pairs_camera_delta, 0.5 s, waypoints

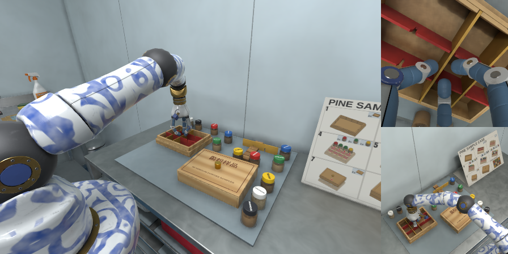R -38 27 882, 8 92 39, -75 -21 62, 20, tips 0 -18 147, 15 9 147, -16 9 147. Base. Camera 1282, -5 -92 -39

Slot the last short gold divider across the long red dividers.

position x=+52 y=-34 z=-33 rotation rx=+4.3 ry=+16.0 rz=+5.0 grip=-1 thumb thumb_x=+0 thumb_y=-1 thumb_z=+0 index index_x=+0 index_y=+0 index_z=+0 middle middle_x=+1 middle_y=+0 middle_z=+0 | base forward=+0 left=+0 turn_left=+0.0
